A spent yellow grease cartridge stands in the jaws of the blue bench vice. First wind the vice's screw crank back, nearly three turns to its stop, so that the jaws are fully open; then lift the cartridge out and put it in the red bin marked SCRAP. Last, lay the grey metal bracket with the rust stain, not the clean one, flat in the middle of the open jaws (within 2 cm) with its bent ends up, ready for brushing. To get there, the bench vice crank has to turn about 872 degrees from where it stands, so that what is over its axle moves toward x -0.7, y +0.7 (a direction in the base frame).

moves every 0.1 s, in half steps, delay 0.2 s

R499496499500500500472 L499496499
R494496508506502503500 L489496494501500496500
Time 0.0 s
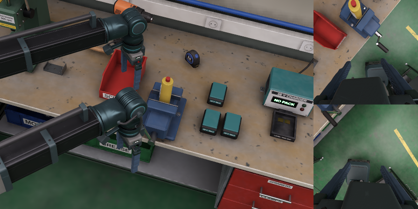C550 R495771418499600500549500413080e475708404 L495771498500600500549500413080e473708486

R487496524514502509500 L475496485504500493500
R479492542522504515500 L458494477507500487500
R474486559529506522500 L445492469510500482500
R472476572536508526500 L431490463512500478500
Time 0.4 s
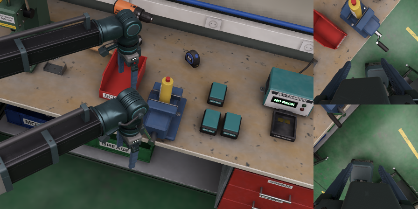C550 R494771422495600506548508413062e476708403 L492771496504600502549500413080e469708484

R472464577542510529500 L426486461513500476500
R473452576543510530500 L431484461513500479500
R476442573543508530500 L440484466512500480500
R482434570543508530500 L454486475507500485500
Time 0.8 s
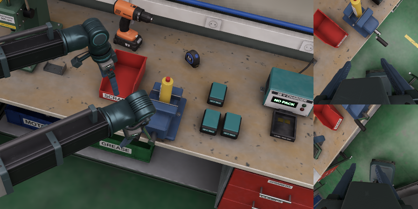C550 R488765438477591534537541417052e480708403 L477769488520597511549500413080e446708471

R486424566543508530500 L468490484504500490500
R490416559543508530500 L483494491503500494500
R496408551543508530500 L493496496
R501400544545508529500 L497496497
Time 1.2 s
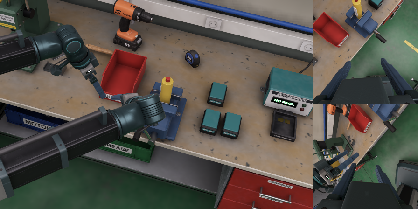C550 R484751453461568562520572433052e486708402 L469767483529594516549500413080e429708461

R506394535545508529500
R511390526543506530500
R517386517545506529500
R522382509545506529500
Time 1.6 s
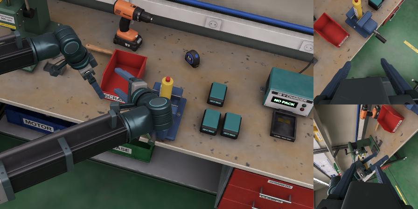C550 R485730462453535581498591459052e492708400 L468767483530594517549500413080e427708461

R528378498546504531500
R531388489542504526500
R530404485536504523500
R521424485528502517500
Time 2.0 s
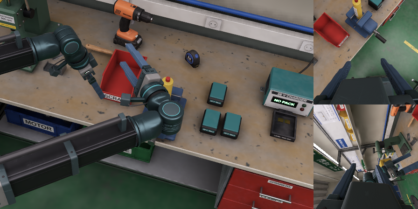C550 R491706463452497588476597491052e497708397 L468767483530594517549500413080e427708461

R514444486521502513500
R509466489513500507500
R503484494506500503500
hold
